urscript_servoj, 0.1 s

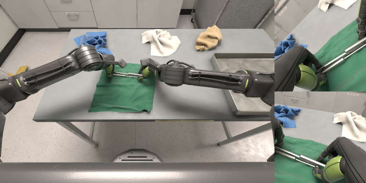R joints 67 38 -90 114 23 -54 108, 488 -13 837, 9 53 -84, 100 -7 6, 6, tips 15 30 125, 16 58 126, 7 44 65, -10 42 57, -22 41 52. L joints 58 40 -70 112 36 -78 59, 497 121 835, 0 0 -100, -99 14 0, 1, tips 16 -36 124, 16 -58 125, 7 -45 65, -10 -42 59, -22 -41 53. Torso joints 372. Base. Head 0 58. Camera 92 0 1327, 53 0 -85, 0 -100 0
servoj([1.1616, 0.6687, -1.5761, 1.9864, 0.3972, -0.9421, 1.8924]) # right
rq_move(240) # right
set_thumb([0.015, 0.030, 0.125]) # right
set_index([0.016, 0.058, 0.126]) # right
set_middle([0.007, 0.044, 0.065]) # right
set_ring([-0.010, 0.042, 0.057]) # right
set_little([-0.022, 0.041, 0.052]) # right
servoj([1.0090, 0.7033, -1.2132, 1.9611, 0.6216, -1.3528, 1.0374]) # left
rq_move(252) # left
set_thumb([0.016, -0.036, 0.124]) # left
set_index([0.016, -0.058, 0.125]) # left
set_middle([0.007, -0.045, 0.065]) # left
set_ring([-0.010, -0.042, 0.059]) # left
set_little([-0.022, -0.041, 0.053]) # left
set_torso([0.372])
set_base([0.000, 0.000, 0.0000])
set_head([-0.0016, 1.0126])

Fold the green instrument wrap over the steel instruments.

rq_move(224) # right
set_thumb([0.015, 0.025, 0.124]) # right
set_index([0.015, 0.064, 0.126]) # right
set_middle([0.007, 0.044, 0.066]) # right
set_little([-0.021, 0.041, 0.052]) # right
rq_move(224) # left
set_thumb([0.015, -0.027, 0.124]) # left
set_index([0.015, -0.066, 0.126]) # left
set_middle([0.006, -0.043, 0.073]) # left
set_ring([-0.010, -0.041, 0.066]) # left
set_little([-0.021, -0.039, 0.058]) # left
set_base([0.000, 0.000, 0.0003])
